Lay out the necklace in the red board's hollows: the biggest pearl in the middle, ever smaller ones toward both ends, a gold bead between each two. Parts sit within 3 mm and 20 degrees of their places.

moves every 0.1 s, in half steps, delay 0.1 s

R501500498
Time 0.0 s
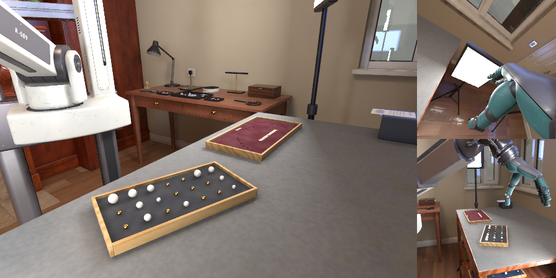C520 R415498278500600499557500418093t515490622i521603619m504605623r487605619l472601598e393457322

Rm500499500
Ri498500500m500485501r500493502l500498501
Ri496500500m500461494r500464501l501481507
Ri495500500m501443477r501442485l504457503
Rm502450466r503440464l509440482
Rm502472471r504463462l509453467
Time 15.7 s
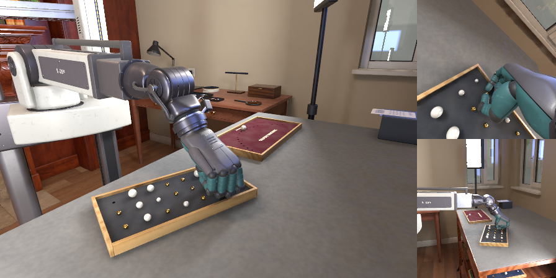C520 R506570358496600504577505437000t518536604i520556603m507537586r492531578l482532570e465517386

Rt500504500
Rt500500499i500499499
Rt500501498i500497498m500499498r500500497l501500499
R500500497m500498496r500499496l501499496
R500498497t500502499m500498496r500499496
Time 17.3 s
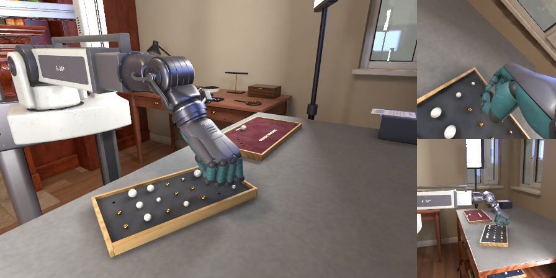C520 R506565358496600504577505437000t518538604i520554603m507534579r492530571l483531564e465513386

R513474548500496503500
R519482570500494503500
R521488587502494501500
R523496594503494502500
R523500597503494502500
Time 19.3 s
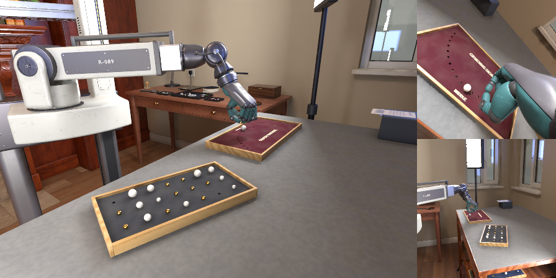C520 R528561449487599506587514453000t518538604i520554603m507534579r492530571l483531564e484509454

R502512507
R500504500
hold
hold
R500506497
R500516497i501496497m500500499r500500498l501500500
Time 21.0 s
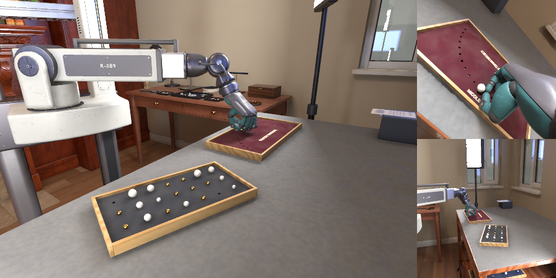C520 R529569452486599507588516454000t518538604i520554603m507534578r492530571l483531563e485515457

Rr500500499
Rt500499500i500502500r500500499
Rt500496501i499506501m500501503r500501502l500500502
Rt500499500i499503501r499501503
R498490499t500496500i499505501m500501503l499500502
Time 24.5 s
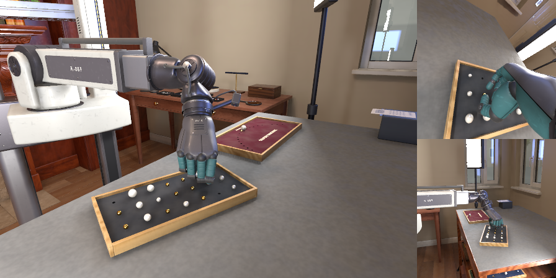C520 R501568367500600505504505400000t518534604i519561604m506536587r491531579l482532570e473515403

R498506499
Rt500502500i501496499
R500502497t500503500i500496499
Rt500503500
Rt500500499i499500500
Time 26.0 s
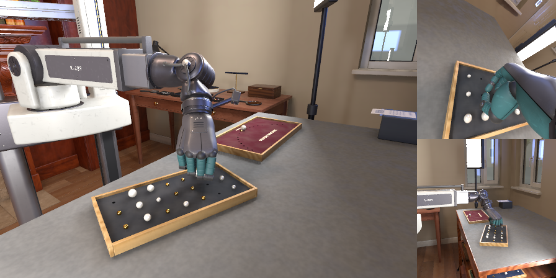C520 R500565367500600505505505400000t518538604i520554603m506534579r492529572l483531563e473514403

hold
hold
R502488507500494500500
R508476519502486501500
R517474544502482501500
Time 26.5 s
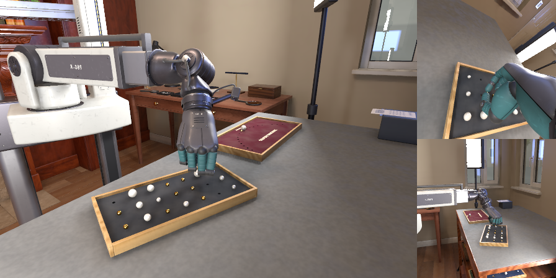C520 R501563368500600505508505400000t518538604i520554603m506534578r492530571l483531563e473512404

R525482565503478502500
R530490579504476501500
R531496580504476501500
R531498580503478500500
R530500582503476500500
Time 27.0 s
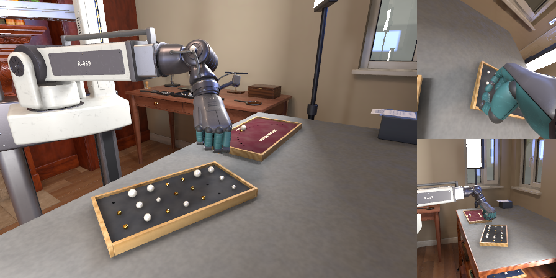C520 R508560387497600507527507404000t518538604i520554603m506534578r492530571l483531563e475508416

R531500583504476501500
R531500583504476501500
R531500580504476501500
R531500580504476501500
R533500582504478501500
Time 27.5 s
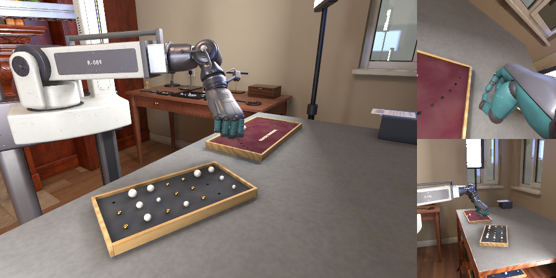C520 R516560409494600508547509412000t518538604i520554603m506534578r492530571l483531563e478508431

R533500582504478501500
R530500582504476501500
R530500582504476501500
R533498582504476501500
R533498582504476501500
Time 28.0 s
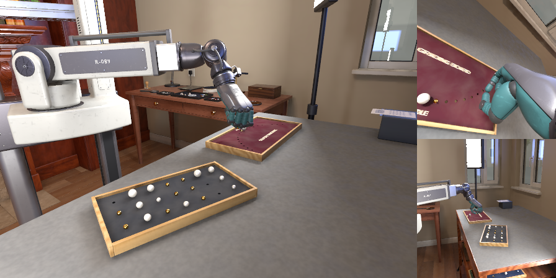C520 R524560432491599508564512424000t518538604i520554603m506534578r492530571l483531563e482508446

R533500582504476501500
R531502580504476501500
R529508576503478500500
R527514569503478500500
R519522550504480501500
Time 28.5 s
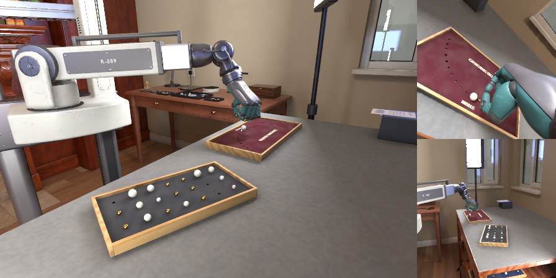C520 R532561454488599508579514440000t518538604i520554603m506534578r492530571l483531563e489508460

R512530530504484501500
R504530511503490500500
R502526501
R500520497
R500512497
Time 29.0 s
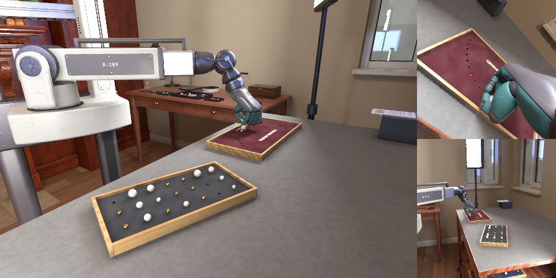C520 R534568460487599508584516448000t518538604i520554603m506534578r492530571l483531563e491513464

R500504497
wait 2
R498500496t500501499i500499499r500500499
R498502496t501500500i500500499r500500499l501500500
Rt500499500i500501500r499500500l499500500
Rr499500500l500500501
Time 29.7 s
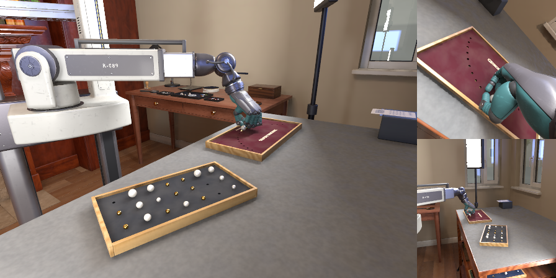C520 R534569460487599508584515448000t518538604i520554603m506534578r492530571l483531563e491515464

Rt500498500i500501501r500500499l500500501
Rt500497500i499504501m500500502r501500501l501500502
Rt500499500m500501504r500501503l500500504
R500490497t500497500i499505501m500501505l500501506
R500476497t500494500i499507501m500501505r500501503
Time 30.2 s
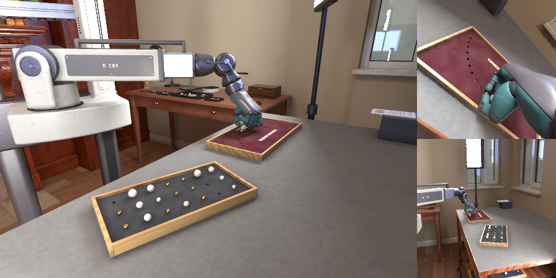C520 R534569460487599508584515448000t518535604i519557603m506534580r492530573l483531565e491515464

R495464486500496500500t499491500i498509502m500501503r500501503
R492456468500492500500t499492501i499509501m500501503l500501502
R481464440500488500500m500501502l500501502
R473476415501486498500t500499500
R466490400500486497500
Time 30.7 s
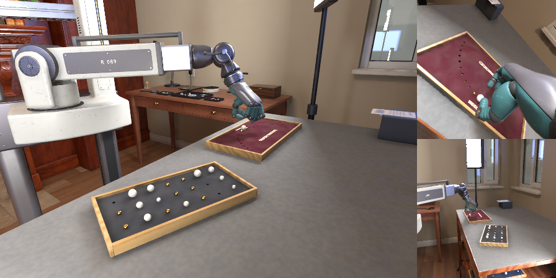C520 R532561453487599508587515453012t517525605i518569605m506536586r491531578l482532569e488508458

R463496398498486499500
R461498398498486499500
R459498400498486499500
R456500400498486499500
R456500400500486500500
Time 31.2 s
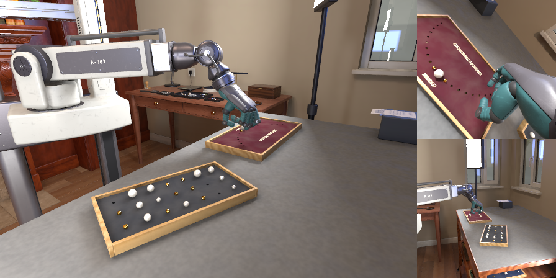C520 R523560427488599505592513464013t517526604i518570605m506536586r491532578l482532570e478507435

R454500400500486500500
R452500402498486499500
R450500402500486497500
R447500402500486497500
R444500403498486499500
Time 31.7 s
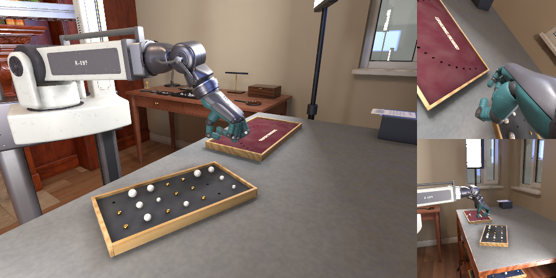C520 R511560402489599504597512477013t517526604i518570605m506536586r491532578l482532570e466508413

R443502404498486499500
R448508414500486500500
R456514427500488500500
R470518451497490500500
R481518472497490500500
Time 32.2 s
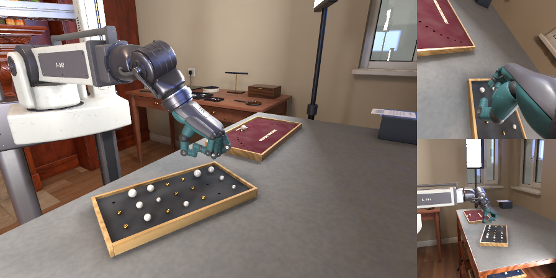C520 R498561379490599502599510489013t517526604i518570605m506536586r491532578l482532570e455509392

R491512488
R497506495
hold
hold
R501512498t500501500i500499500
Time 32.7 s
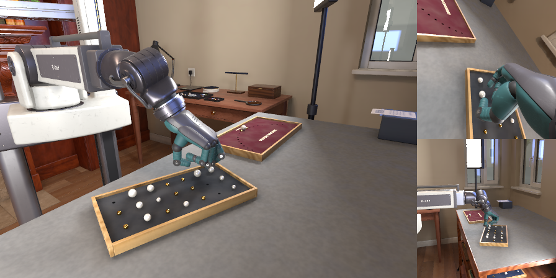C520 R495564375490599500599510494013t517526604i518570605m506536586r491532578l482532570e453511389

R501522498t500505500i500496500
R500526500i500495500
R498520499i500495500
R500512497i501495499
R500506497t500502500i501495499
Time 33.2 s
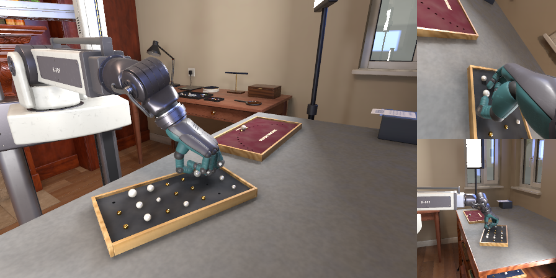C520 R495569376489599500599511493006t517530604i518565605m507536586r491532578l482532570e454515389

Ri501495499
Rt500503500i500496500
Rt500499499i499500500
Rt500502498i500498499m500500498r500499498l501500499
Rt501502498m500498496r500499496l501499497
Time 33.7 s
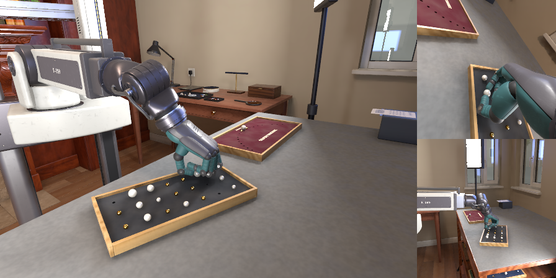C520 R495569376490599500599510493001t517532605i519560604m507536586r491532578l482532570e454516389

Rt501504499i501497499m500498496l501499496
R500496497m500498496r500499496l501499496
R500490497m500498496r500499496l501500497
R498482499i500496498m500499496r500499496l501500497
R498480499t499500499i500497498r500499496
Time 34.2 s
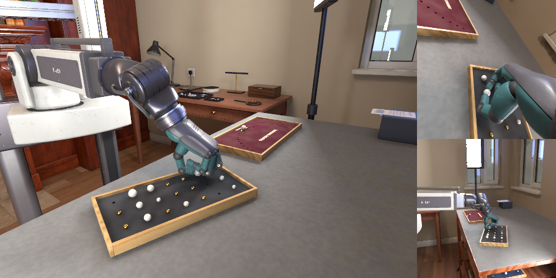C520 R495568375490599500599510493000t518534604i519560604m507533581r492530573l483531565e454515389

R500482497r500500497
R500486497l500500501
hold
hold
R500500497
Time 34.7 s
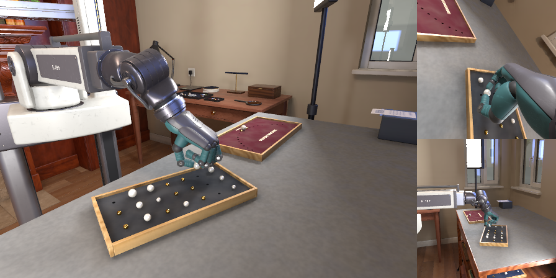C520 R495564376490599500599510493000t517533604i519560604m507533578r492530570l483531563e454512389

hold
R500498500
R507488508501498498500
R514478518
R526476541500496500500
R540482562500496500500
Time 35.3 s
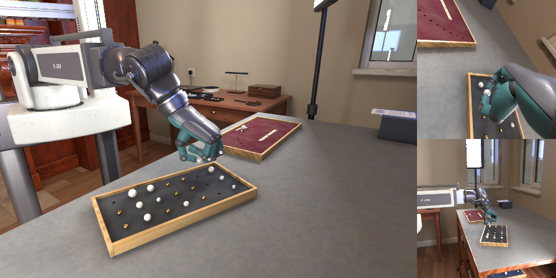C520 R497561379490599501599510494000t517533604i519560604m507533578r492530570l482531563e455510390

R549490577500496500500
R552496586502496501500
R550498592502494501500
R548500594501494498500
R546500594501496498500
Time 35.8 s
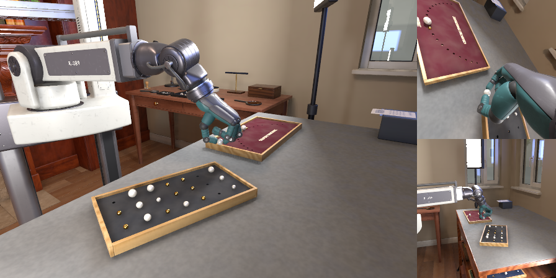C520 R510560401489599500599511499000t517533604i519560604m507533578r492530570l482531563e465508406

R543500595501496498500t500502499i501496498l501500500
R540498595501494498500m500500499r500500498
R539500596m500500498
R536500597503496500500l501500500
R533502594503494500500
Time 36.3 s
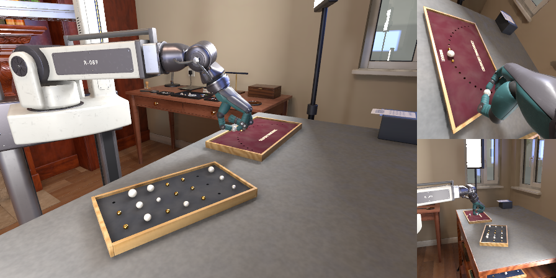C520 R521560427489599499599511503000t518533604i519560604m507533577r492530570l483531562e474508426

R526506587501494498500
R520514574501496498500
R514522554
R508530532501496498500
R503530512t499500499r500500498
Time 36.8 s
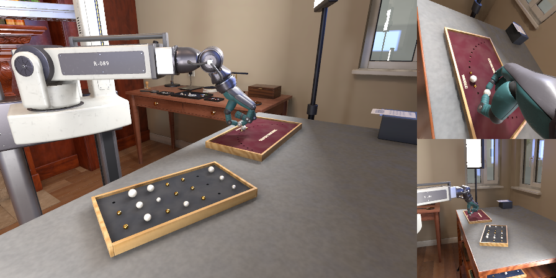C520 R527563447489599499599511507000t518533604i519560604m507533577r492530570l483531562e480510443

R500526500i500497498m500500501r500500499
R500518497
R500512497t500501500l500501501
R500506497
hold
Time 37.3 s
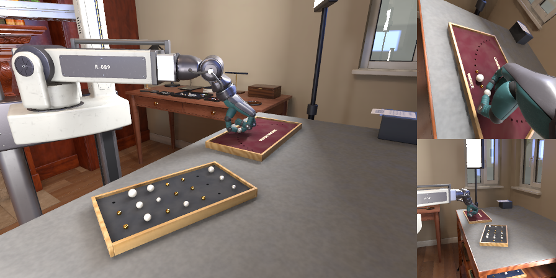C520 R527569448490599499599510508000t517533604i519559603m507533577r492530570l483531562e480515444

hold
R500500497i500498499r499500500
Rt500500499i500499500r499500500
R501500496t500499500i500501500r501500500
Rr501500500
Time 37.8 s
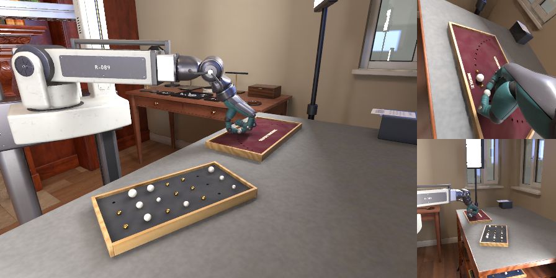C520 R527569448490600499599510508000t517532605i519560604m507533577r492530570l482531562e480516444

R500500497t500499500i500501500
Rt500499500i500501500
Rt500498500
R500490497t500495500i499505501
R498476496t500493500i499508501m500501503r499501503l500500502
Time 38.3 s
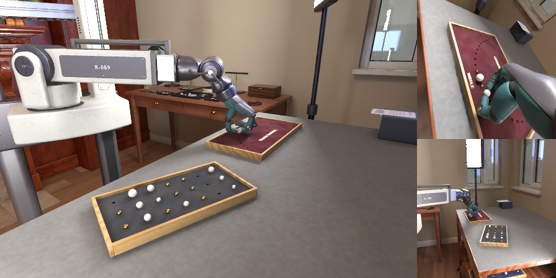C520 R527569447490599499599510508003t517530605i519561604m507533577r493530570l483531563e480516444

R496464482t500496499
R493458464503500500500m500501503r499501503l500500502
R485466438i499502501m500501503r499501503l500501502
R477478416503500500500m499502506l500501502
R470490403503500500500m500501503r500500502l500501502
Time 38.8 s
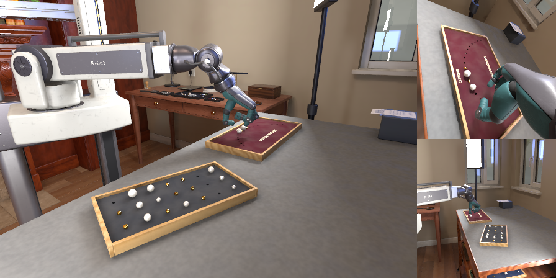C520 R525560438490600500599510508012t517525604i517570605m507534582r491531575l482532565e479509438

R466496400503500500500m500501503r500500502l500501502
R464498403503502500500m500501502l500500502
R460500405503502500500r500500502l500500504
R453500407
R450500408501500498500l500500502
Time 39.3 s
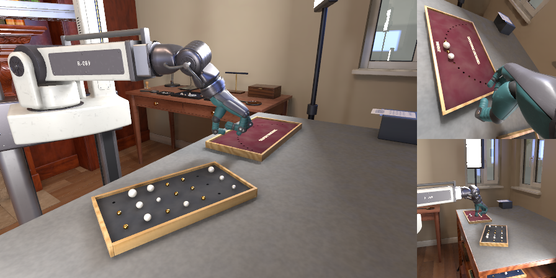C520 R516560413491600504599508508013t517525604i517570606m506536586r491531578l482532569e471508417

R448500411503500500500
R444500413503500500500
R441500413
R437500415502500501500
R433500417503500500500
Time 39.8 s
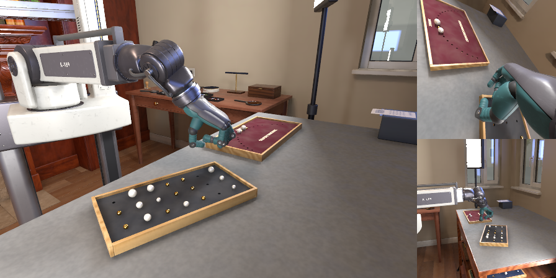C520 R501560391493600506599507508013t517525604i517570606m506536586r491531579l482532570e459509398

R429500419
R425500421502500501500
R424500422502500501500
R418502426503500500500
R414504428
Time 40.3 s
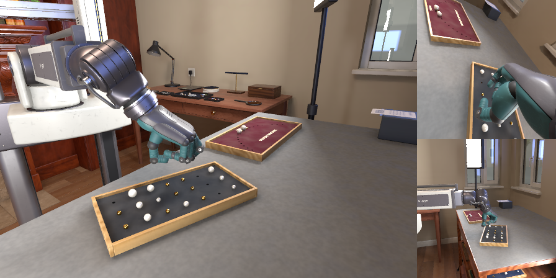C520 R482560370494599508600506508013t517525604i517570606m506536586r491531579l482532570e443509380

R421508436502500501500
R435514447502500501500
R456518465
R475520480502500501500
R489514491
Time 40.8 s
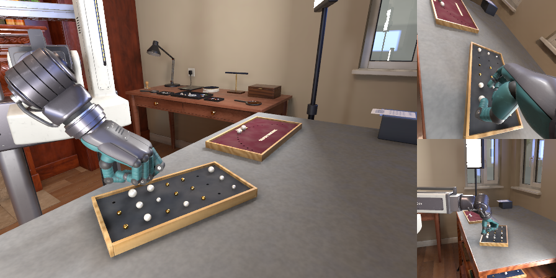C520 R466563357494599510600505508013t517525604i517570606m506536586r491531579l482532570e429512368

R498506496
hold
hold
R500512497t500501500i500498499
R500524497t500505500i501495499
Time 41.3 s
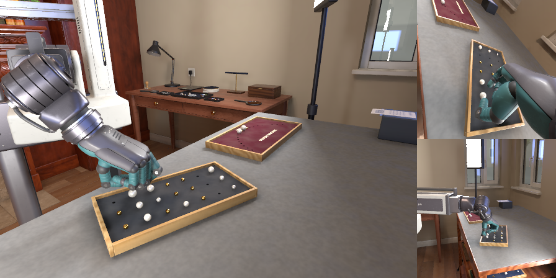C520 R465564357494599510600505508013t517525604i517570606m506536586r491531579l482532570e428513367

R501526498i501495499
R500522500i500495499
R498512499t500502500i500495499
R500506497t500502500
Rt500502500i500496499
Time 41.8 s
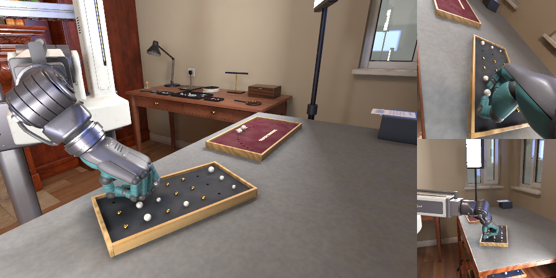C520 R465569357494599510600505508004t517530604i518563604m506536586r491531579l482532570e428517367

Rt500503500i500496499
Rt500504500i500496500
Rt500500499i500499500r500500499
Rt501502498i501498499m500499497r500499496l501500498
Rm500498496l501499496
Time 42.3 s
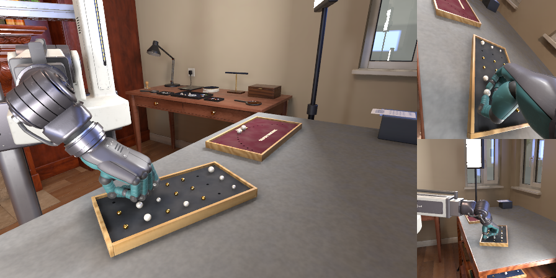C520 R465570357494599510600505508001t517532604i519560604m506536586r491531578l482532570e428517367

R498496499t500503499i500497498m500498496r500499496
R500490500m500498496r500499496l501499496
R501482498i500496498m500498496r500499496l501500497
R500480497m500499496r500499496l501500497
R500482497r500499496
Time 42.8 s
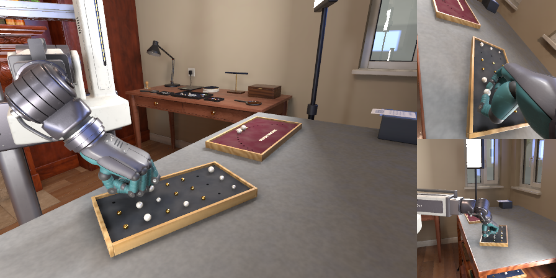C520 R465567357494599510600505508000t518534604i519560604m507533580r492530572l483531564e428516367

R498488499
R500492500m500500498r500500497
hold
R500500497
hold
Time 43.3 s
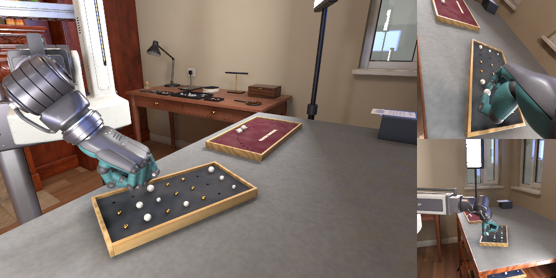C520 R465565357494599510600505508000t518534604i519560604m507533577r492529570l483531562e428513367

R501498498
R511488506
R522476517500502500500
R544476535497502500500
R562482551
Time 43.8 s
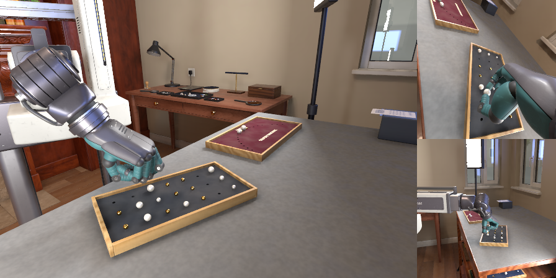C520 R468561359494599510600506507000t518534604i519560604m507533576r492529570l483531562e430511368

R563490552
R552496544500500500500
R546500539500502500500
R546500541500502500500
R560500557
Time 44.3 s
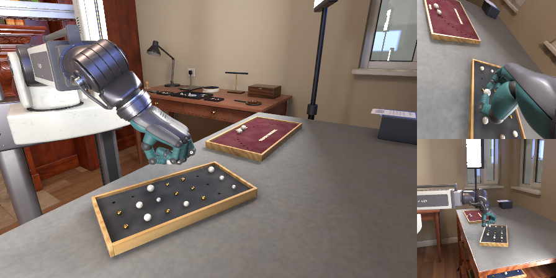C520 R483560372493599508600507506000t518534604i519560604m507533576r492529570l483531562e441509379

R573500572497500500500
R578500582497502500500
R577500583
R573500585498502499500
R571500588
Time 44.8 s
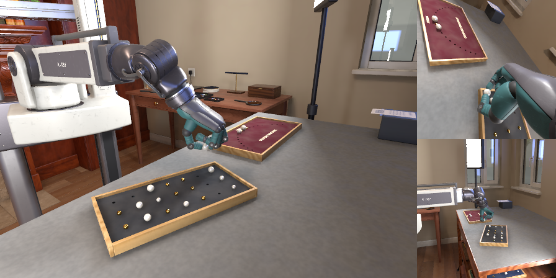C520 R502560392492599506600508505000t518534604i519560604m507533576r492529570l483531562e456509396

R568500589498502499500
R563500588
R559498590497500500500
R557498590
R552500592500502500500
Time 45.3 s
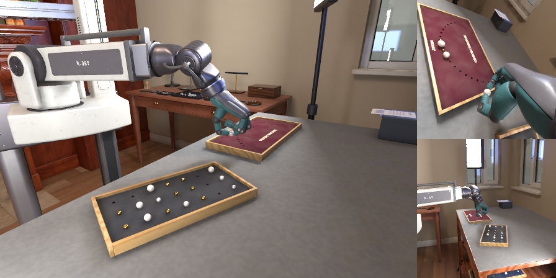C520 R519559416491600503600509504000t518534604i519560604m507533576r492529570l483531562e471508416

R550500592500502500500
R547500595498502499500
R544500596497502500500
R539500596
R537500595
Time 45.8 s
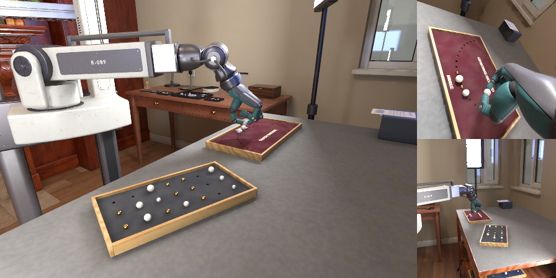C520 R531560442490599501599510502000t518534604i519560604m507533576r492529570l483531562e483508437

R529506586500500500500
R523512574497502500500
R516522554
R510530533
R505530514
